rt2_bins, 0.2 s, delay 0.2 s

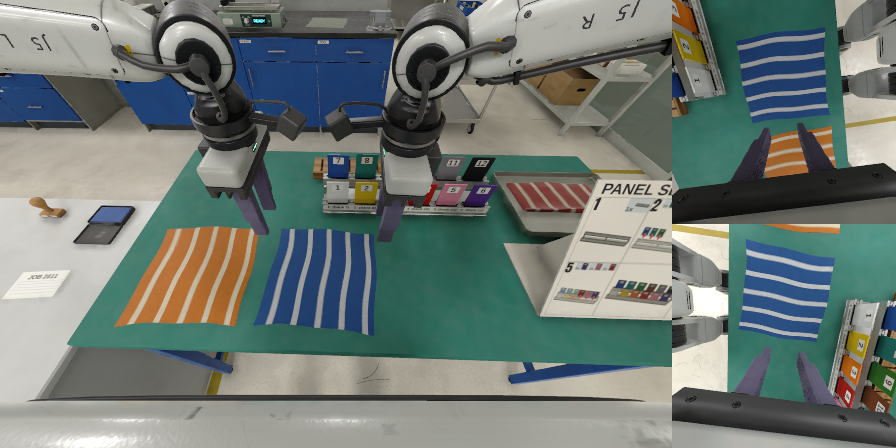R 408 -86 204, 3 0 -100, 100 -7 3, 46. L 423 131 205, 4 0 -100, -100 7 -4, 46. Base. Head 0 52. Camera 145 0 537, 62 0 -79, 0 -100 0

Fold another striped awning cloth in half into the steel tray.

0 126 130 100 129 130 127 163 126 130 100 128 129 127 163 128 128 128 128 128
